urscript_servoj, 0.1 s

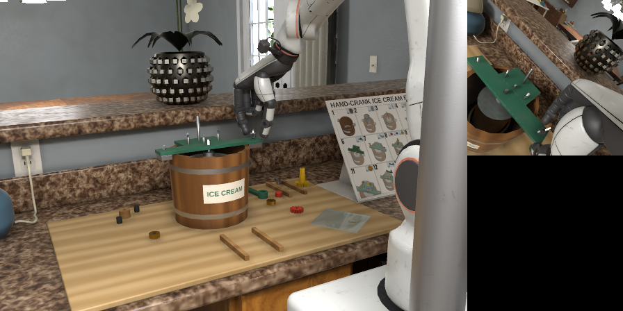R joints 10 7 104 16 44 -55, 654 -23 222, 0 0 -100, 96 29 0, 23, tips 21 35 176, 21 98 178, 9 62 105, -14 57 94, -30 55 84. Torso joints 572. Base. Camera -346 516 430, 88 -42 -24, -44 -90 -3
servoj([0.1761, 0.1212, 1.8199, 0.2716, 0.7689, -0.9679])
rq_move(212)
set_thumb([0.021, 0.035, 0.176])
set_index([0.021, 0.098, 0.178])
set_middle([0.009, 0.062, 0.105])
set_ring([-0.014, 0.057, 0.094])
set_little([-0.030, 0.055, 0.084])
set_torso([0.572])
set_base([0.000, 0.000, 0.0000])

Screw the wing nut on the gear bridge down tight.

servoj([0.1956, 0.1237, 1.8152, 0.2731, 0.7799, -0.9900])
set_thumb([0.021, 0.036, 0.176])
set_index([0.021, 0.097, 0.178])
